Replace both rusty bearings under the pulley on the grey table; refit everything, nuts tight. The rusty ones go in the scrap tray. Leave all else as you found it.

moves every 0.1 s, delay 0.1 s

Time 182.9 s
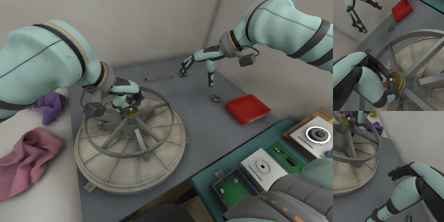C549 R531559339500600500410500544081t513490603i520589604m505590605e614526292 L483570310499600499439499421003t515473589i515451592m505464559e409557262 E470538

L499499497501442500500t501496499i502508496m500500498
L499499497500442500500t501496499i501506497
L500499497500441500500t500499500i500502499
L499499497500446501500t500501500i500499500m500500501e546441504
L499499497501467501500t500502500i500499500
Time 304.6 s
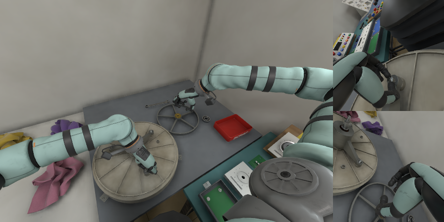C543 R522592354499600500410499543013t514522591i514557591m505537562e606536308 L488623302499600500407499537004t514474589i515451591m505464561e413567270 E470538

L497499499501446500500t501492497i501508496m500500497
L498498498500449500500
L500498497500452499500t501493498m500500497e490500493
L500498497500452499500e494535488
L499498498501447499500
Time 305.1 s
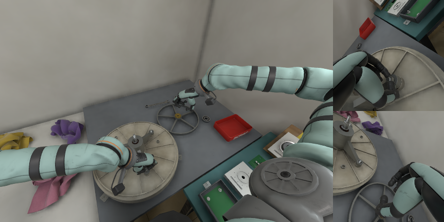C543 R522592354499600500410499543013t514522591i514557591m505537562e606536308 L487623302498600499417498444002t514472589i515452591m506464557e402560264 E470538

L499498498502443500500t501495498i501506497m500500499
L500498498502441500500t500499499i500502499m500500501
L500497498502446500500t500501500i500499500m500500501
L500497498502469500500t500501500i500499500
L500498499501496501500t500502500i500498500
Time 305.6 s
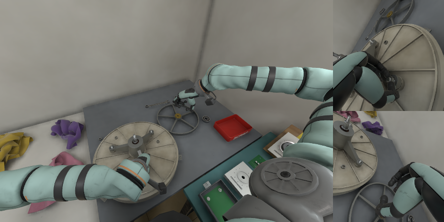C543 R522592354499600500410499543013t514522591i514557591m505537562e606536308 L487623302500600500502500400004t514473590i515450591m506464557e412575267 E470538

L500499499500525501500t500503500
L500499499500547500500t500504500i500497500
L500499499500557500500i499496500m500500501
L500498499500559499500t500501500m500500503
L501498500500556499500m500500504
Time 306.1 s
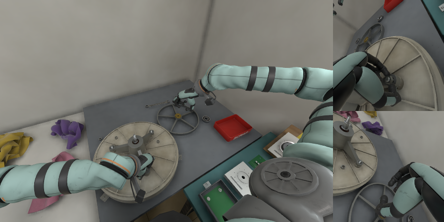C543 R522592354500600500410499543013t514522591i514557591m505537562e606536309 L487624301498600499438498421010t514478590i515446591m506464557e404572263 E470538

L501497501500552499500i500498500e500480506
L501497501500552499500
L501497500500554498500t500500501i500501501m500500502
L501498498500556498500t501496501i501504501
L502498497500557499500
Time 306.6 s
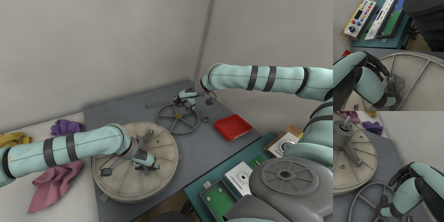C543 R522592354499600500410499543013t514522591i514557591m505537562e606535308 L487623302499600500401499512011t514477590i515445592m506464562e405565265 E470538

L502498497500541499500t501496500i501505500
L501498498500517500500t500497500i500505500
Lt500503500i500505500
Li500506500
L499499499500482500500t500498498i501503498
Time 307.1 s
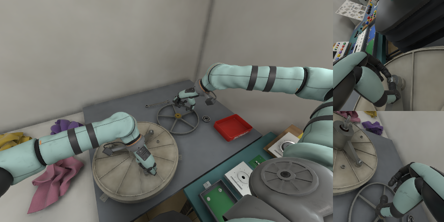C543 R522592354499600500410499543013t514522591i514557591m505537562e606535308 L488623301500600500418500557005t515475591i515451593m506464562e416568271 E470538

L498499500500458501500t500493497i501505496m500500498
L497499500500446501500t501490496i502508494m500500497
L497499499501445500500
L498499499501448499500t501492497i501509495m500500497
L499498497500451499500m500500497e489500492
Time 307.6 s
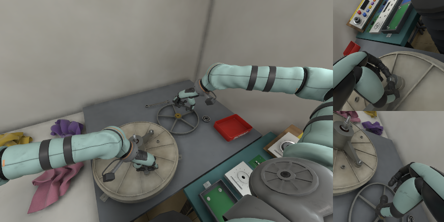C543 R522592354499600500410499543013t514522591i514557591m505537562e606536308 L488623302498600500402498478002t515473589i516452591m506464560e404563265 E470538

L499498497500452499500e495523491
L498499498501448499500m500500497
L498498497502443499500t501494498i501507497m500500498
L499498497502441500500t500498499i500503499m500500501
L500498497501445500500t500501500i500500499
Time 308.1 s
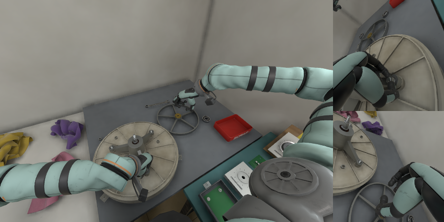C543 R522592354499600500410499543013t514522591i514557591m505537562e606536308 L487623302500600499466499406002t514473590i515452592m506464556e404571263 E470538

L500498498502466500500t500502500i500499500
L500498498502493500500t500502500i500499499
L500499498500523500500t500503500i500498500
L500499499499546500500t500504500i499494499m500500501
L500499499500557500500t500502501i499493500m500500503
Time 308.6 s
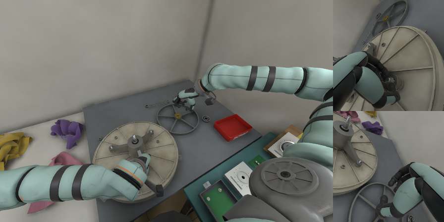C543 R522592354499600500410499543013t514522591i514557591m505537562e606536308 L487623301500600499480499402007t514476590i515449591m506464558e410574266 E470538

L500499499501559500500i499496500m500500504
L501498499500555499500e490466502
L502497500500551498500
L501497502500550499500e507493506
L501497501500553499500m499500501
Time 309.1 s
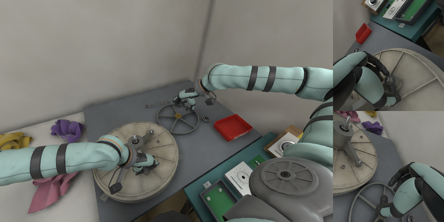C543 R522592354499600500410499543013t514522591i514557591m505537562e606536308 L487624302498600500405498468011t514478591i514444591m506464562e402561264 E470538

L501497498500556498500t501495499i501505500
L501498497500557498500
L502498498500545499500t501496500i501505500
L502498498500522500500i500505500
L500498498t500503500i500505500
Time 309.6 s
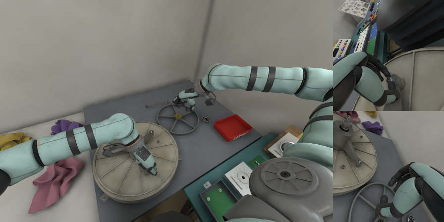C543 R522592354499600500410499543013t514522591i514557591m505537562e606536308 L488623302501600500417501556005t515474591i515449592m505464562e415568270 E470538

Li500505500
Lt499499499i500501499
Lt500495498i501504497m500499498
Lt501491496i502507495m501500497
L499499499500496500500i502508495
L499499499500475500500t501493498i501508496m500500497
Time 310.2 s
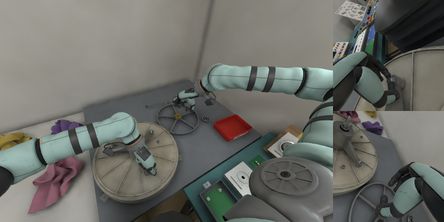C543 R522592354499600500410499543013t514522591i514557591m505537562e606536309 L488623302500600500418500557003t515473590i516452591m505463560e416568271 E470538

L498498499500453501500t500497499i500505498
L498498499500445500500i500504499m500500497
L498499499501446500500t501495499i501505498
L498499498501450500500t501494498i501507497m500500497
L499499497500453499500t501493498i501508496e491507492
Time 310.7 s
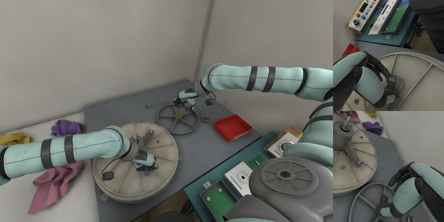C543 R522592354499600500410499543013t514522591i514557591m505537562e606536309 L488624302498600500402498482003t514473590i515452591m505464556e404561266 E470538

L499499497500451499500t501493497m500500498
L498499498501446500500i502509495m500499498
L498499498502442500500t501495498i501505497m500500499
L499498497502441500500t500499500i500501500m500500501
L500498497502450500500t500501500i500499500
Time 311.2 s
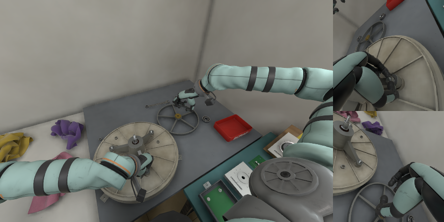C543 R522592354499600500410499543013t514522591i514557591m505537562e606536308 L487624302499600499461499408002t514472590i516452591m505463553e405569264 E470538

L500498499502474501500t500502500i500499500
L500499499501502501500t500503500i500499499
L499499499500531500500t500503500i499498499
L499499499500550500500t500505500i499494500m500500502
L500499499500558500500t500502500m500500505
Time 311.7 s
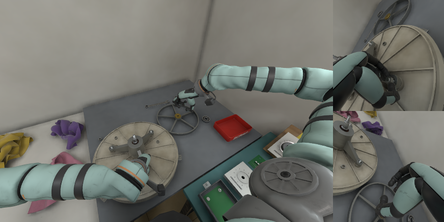C543 R522592354499600500410499543013t514522591i514557591m505537562e606536309 L487624302500600499484499401007t513476590i515449591m505463555e409572266 E470538

L501498499500557500500t501500500m500500505
L502498500500553499500t501499501m500500505e494466504
L501498501500548499500
L500497502500549499500m500500502e508501506
L501497500500553499500t500499500i500501500
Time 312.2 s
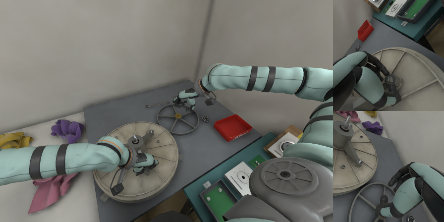C543 R522592354499600500410499543013t514522591i514557591m505537562e606536308 L487624302498600500407498463011t514477591i514444591m505464561e402558265 E470538

L501498497500557498500t500495500i500505500m500500501
L502498497499557499500
L502498498500540499500i500505500
L501498498500516500500i501505500
L500498497500504501500t500503500i501505500
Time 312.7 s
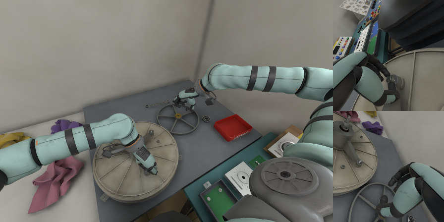C543 R522592354499600500410499543013t514522591i514557591m505537562e606536308 L488623302501600500416501554005t514473591i515449592m505464562e415567271 E470538

L500499498500500500500
L499499499500482500500t500498498i500502498m500500499
L498499500500458501500t501493497i501505496m500500497
L497499500501447501500t501491496i501507495
L497499499501445500500m500500497
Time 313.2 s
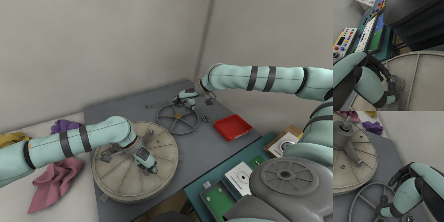C543 R522592354499600500410499543013t514522591i514557591m505537562e606536308 L488623302499600500404499529004t514474590i516452591m505464561e409566268 E470538

L498498499500448499500m500500497
L499498497500453499500e490499493
L499498497500454499500m500500497e493532489
L499498498501449499500t502492497i502509496
L499498498502443500500t501494498i501507497
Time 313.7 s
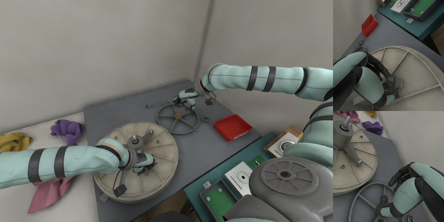C543 R522592354499600500410499543013t514522591i514557591m505537562e606536308 L487623302499600499421498439002t514472589i515452591m505463557e401564263 E470538

L499498497502441500500t500498499i500503499m500500501
L500498497502444500500t500501500i499500500
L500498498501464500500t500502500i500499500
L500498499501490500500t500502500i500499499
L499498499501520501500t500503500i500498499
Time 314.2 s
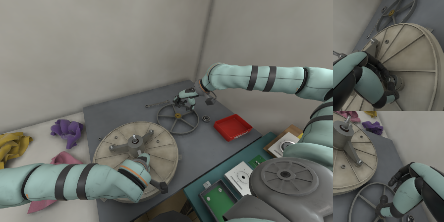C543 R522592354499600500410499543013t514522591i514557591m505537562e606535308 L487623301500600499504499400004t514474590i515450591m506463557e413574268 E470538

L500499499500545501500t500504500i500496500
L500499499500556500500t500502500i499496500m500500501
L500498499500558499500i499497500m500500502
L501498498500556499500i500498500m500500504e489467500
L502497500500551499500t501500501i500498501m500500504
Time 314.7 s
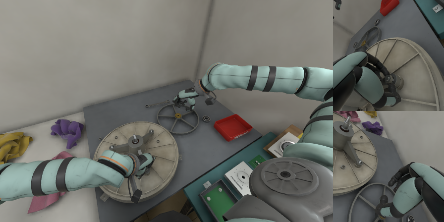C543 R522592354500600500410499543013t514522591i514557591m505537562e607536308 L487623301498600499433498425010t513478590i515446591m505463558e402568263 E470538

L501497502500550499500e507491507
L501498501500553499500
L501498498499555498500t500495500i500505500m500500501
L501497497499557498500t500495500
L502497497500547499500i500505500
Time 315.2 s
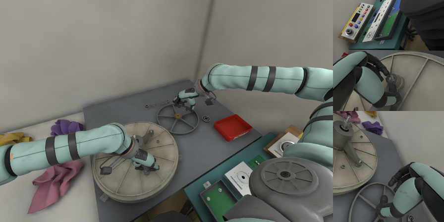C543 R522592354499600500410499543013t514522591i514557591m505537562e606536308 L488623302499600500401499517010t514477591i515445592m505464562e407565267 E470538

L502498498500524500500t500498500i500505500
Lt500503500i501505500
L499499498501501500500
L498499498501489500500t500498498i500502498
L498499500500465501500t501493497i501505496m500500498
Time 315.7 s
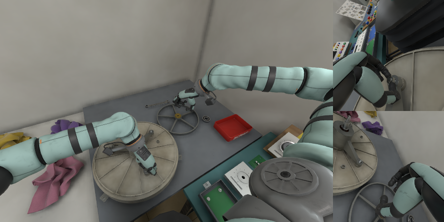C543 R522592354499600500410499543013t514522591i514557591m505537562e606536308 L488623301501600500418501557006t514476591i515452592m506464562e416567271 E470538

L498499500500449501500t501490496i502508495m500500497
L497499500501445500500t501492497
L498499499501447500500t501492497i501509496m500500497
L499498497500451499500e489488494
L499498497500453498500m500500497e492517491
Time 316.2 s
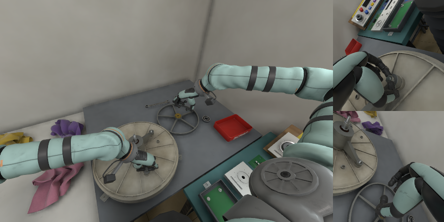C543 R522592354499600500410499543013t514522591i514557591m505537562e606536308 L487623302498600500403498475002t514472590i516452591m506464559e403560265 E470538

L499499498501449499500
L499499498501444500500i502508496m500500498
L499498497501441500500t501497499i501504498m499500500
L499498497502441500500t500501500i499500500m500500501
L500498498502459500500i500499500
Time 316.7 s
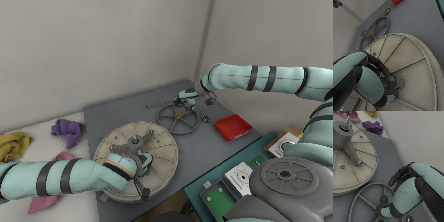C543 R522592354499600500410499543013t514522591i514557591m505537562e606536308 L487623302499600498470498405002t514472590i516452592m505463556e407570265 E470538

L500498498502483500500t500502500i500499500
Lt500502500i500498500m500500501
Lt500504500i499496500
Lt500504500i499494499m500500503
L501499499500501500500t500501500i498493499m500500504
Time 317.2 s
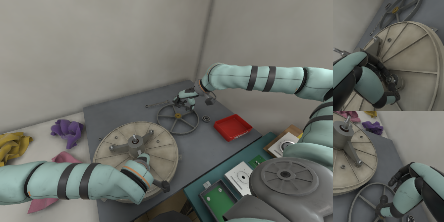C543 R522592354500600500410499543013t514522591i514557591m505537562e606536308 L487623301500600500507500400007t514476590i515449592m505464557e414572269 E470538

L501499499500518500500
L500499499500541500500i500498500m500500502
L499499499500555500500i500501501
L499498499500559499500m500500501
L501498499500556499500i500502500
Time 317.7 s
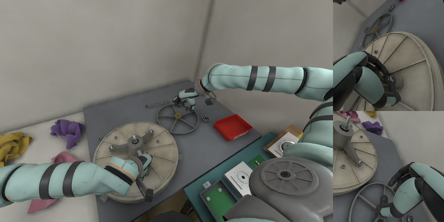C543 R522592354499600500410499543013t514522591i514557591m505537562e606536308 L487623301499600499455499411012t514477590i514442591m505464561e404570264 E470538

L501498500500551499500i500501500e499465506
L501497502500548499500e506482507
L501496502500550499500
L501497499500554498500t501498501i501503500
L501498497500557498500t501496501i501505500
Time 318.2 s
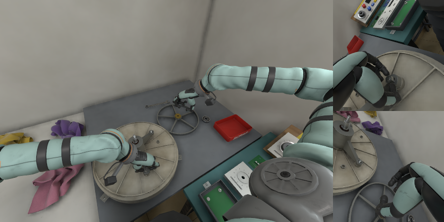C543 R522592354499600500410499543013t514522591i514557591m505537562e606536309 L487624302498600500401498489011t514477590i514444592m505464562e404561266 E470538

L501498497500553499500i501505500
L502498498500531500500t500497500i500505500
L501498498i500505500
L500498498500501500500t499503499i500505500
L499499498500495500500t500500499i501502499
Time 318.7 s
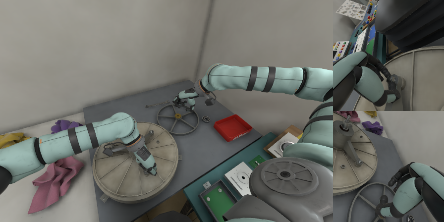C543 R522592354499600500410499543013t514522591i514557591m505537562e606536308 L488623302500600500417500556004t515474591i515450592m505464562e415567271 E470538

L498499499500473501500t500495497i501504497m500500499
L498499500500452501500t501491496i501507495m500500497
L498499500501446500500t501491496
L497498499501448500500t502491497i502509496m500500497
L498498498500452499500m500500497e487479495
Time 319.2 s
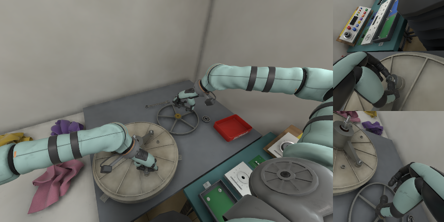C543 R522592354499600500410499543013t514522591i514557591m505537562e606536308 L488624302499600500400499501002t514473589i515452591m506464560e405563266 E470538

L500499497500455499500e490513491
L499499497500453499500m500500497e495537489
L499498498501447500500
L499498497502443500500t501495498i500506497m500500499
L499498497502441500500t500499499i500502499m500500501
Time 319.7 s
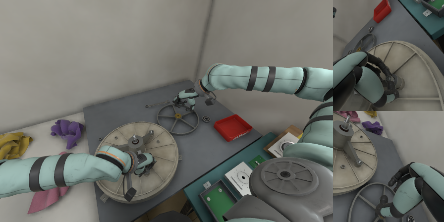C543 R522592354499600500410499543013t514522591i514557591m505537562e606536308 L487623302499600498440498420002t514472590i517452592m506463555e403568263 E470538

L500498498502448500500t500501500i500500499
L500498498502471500500t500502500i500499500
L500498498501499500500t500502500i500498500m500500501
L500499499500528500500t500503500i500498500
L500499499500549500500t500505500i499494499m500500502
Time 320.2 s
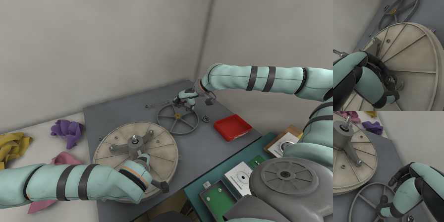C543 R522592354499600500410499543013t514522591i514557591m505537562e606536308 L487623302500600500501500400005t514474590i517450592m506464557e412574267 E470538

L500498499500557500500t501502500m500500503
L500498499500558500500i498496500m500500504
L501498499500554499500e492466503
L501498501500550498500m500500502
L501497502500551499500e509499507
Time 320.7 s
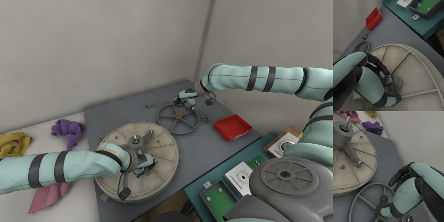C543 R522592354500600500410499543013t514522591i514557591m505537562e607536309 L487624301498600499416498446011t514478590i515444591m506464561e402563264 E470538

L502497500500554499500t500499500i500501500m500500501
L501498498500556498500t500495500i500505500
L501498497500557498500
L502498497500541499500i500505500
Li500505500
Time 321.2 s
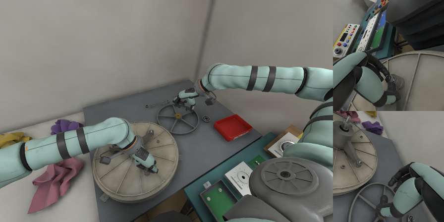C543 R522592354500600500410499543013t514522591i514557591m505537562e607536308 L488623302500600500410500544006t514474590i515448592m506464562e413567269 E470538

L500498498500503501500t500503500i501505500
Li500503500
L499499499500482501500t500498499i500502498
L498499500500458501500t500493497i501505496m500500498
L497499500501447500500t501491496i502507495m500500497
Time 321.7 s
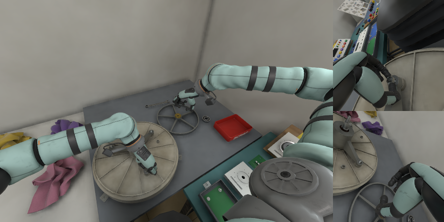C543 R522592354499600500410499543013t514522591i514557591m505537562e606536308 L488623302500600500412500547005t515476590i515452592m506464562e413567270 E470538

L497499499501445500500i501508496
L498498498501447500500m500500497
L499498497500452499500t501493498i502509496e490496493
L499498497500453498500m500500497e494522491
L499498498501448499500
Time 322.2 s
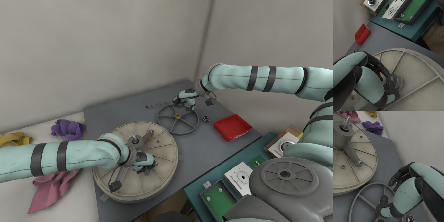C543 R522592354499600500410499543013t514522591i514557591m505537562e606536308 L487623302498600499412498453002t515472589i516452591m506464558e401560264 E470538

L499498498501443500500m500500497
L500497497502441500500
L500496497502445500500
L500495498502466500500m500499498
L501496498502488500500
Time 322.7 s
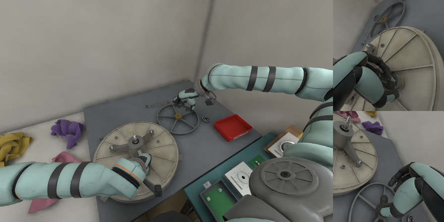C543 R522592354499600500410499543013t514522591i514557591m505537562e606536308 L487623302500600499496499400002t514472589i518452591m506464554e412572268 E470538

L500497498
hold
hold
hold
hold
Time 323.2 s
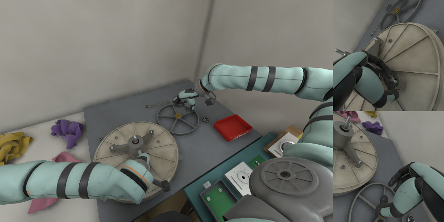C543 R522592354499600500410499543013t514522591i514557591m505537562e606536308 L487622302500600500506500400002t514473590i518453591m506463553e414572269 E470538

hold
L500495498500496500500
L500491498500492500500t503493497
L500486498500494500500
L497484497
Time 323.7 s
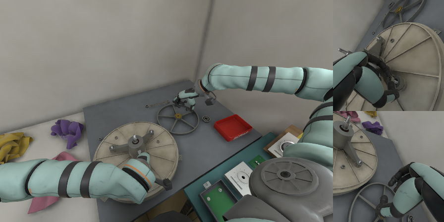C543 R522592354499600500410499543013t514522591i514557591m505537562e606536308 L487621301500600500512500401002t515473590i518453591m506463553e415570270 E470538

L488490492500503501500
L479498486500507501500
L473504481500509500500
L474508480500509500500
L482513487500506500500
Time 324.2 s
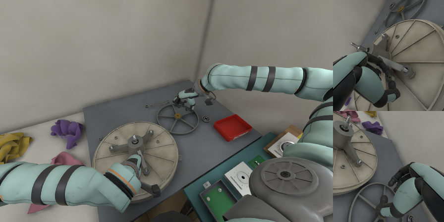C543 R522592354499600500410499543013t514522591i514557591m505537562e606536308 L479618296500600500505500400003t516473590i518453591m506463553e405569265 E470538

L491518493500503500500
L497519497
L499516499
L500512498
L500507498t501494498i499507496
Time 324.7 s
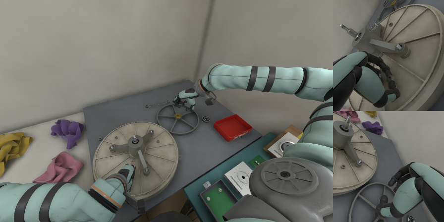C543 R522592354499600500410499543013t514522591i514557591m505537562e606536308 L474627293500600500499500400003t516473590i518453591m506463553e400576258 E470538

L499503499t500498499i499502499
Lt500501500i501500500
Lt500501500i501499500
Lt500502500i501498500
Lt500502500i501497500
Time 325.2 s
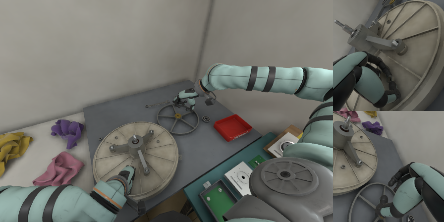C543 R522592354499600500410499543013t514522591i514557591m505537562e606536309 L474629293500600500499500400005t516474590i518452592m506463553e400577258 E470538

L500498499t499506501i500492500m500500501
L500494498t499505500i499491500m500501505
L500489498500501500500t499502500i497494500m500500505
L500487499t499499500i498498500m500500505
L500486499t499498500i498501500m500500505
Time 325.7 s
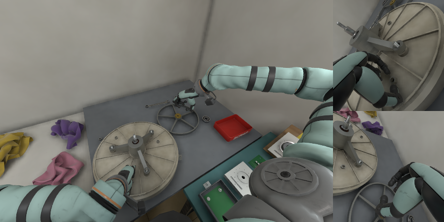C543 R522592354499600500410499543013t514522591i514557591m505537562e606536309 L474627293500600500499500400015t515480590i517443591m506463557e400576258 E470538

L500482499
L499479499
L499474499i499500500m500500501
L500470498
L500473498
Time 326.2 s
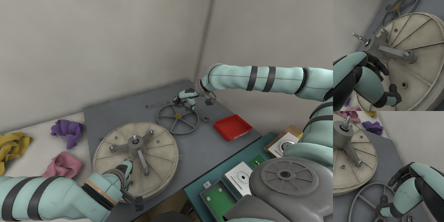C543 R522592354499600500410499543013t514522591i514557591m505537562e606536309 L474617293500600500498500400012t514478590i515443591m506463562e399569260 E470538

L500480499
L500488499
hold
hold
hold
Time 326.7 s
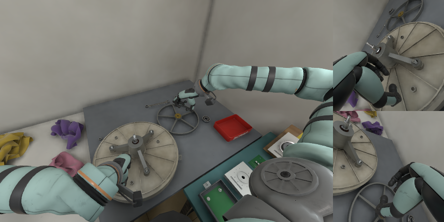C543 R522592354499600500410499543013t514522591i514557591m505537562e606536309 L474608293500600500498500400012t514478590i514443591m506463562e399562262 E470538

Lt500501501i500499502m500500501
Lt500505507i500492509m499499510
Lt500517513i502480513m498488529
Lt500525512i502473510m499469539
Lt501526506i504478503m501452531
Lt499516500i505489499m501464515
Lt498508498i504497499m501477501
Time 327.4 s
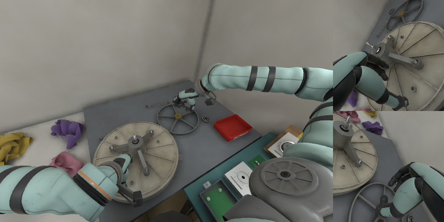C543 R522592354499600500410499543013t514522591i514557591m505537562e606536309 L474608293500600500498500400065t514503605i516414605m504435603e399562262 E470538

Lm501489499
hold
Rt500500501i500500502m500500501 Lt500501500m500497500
Rt500495507i499507509m500501509
Rt500483513i501518514m499511529
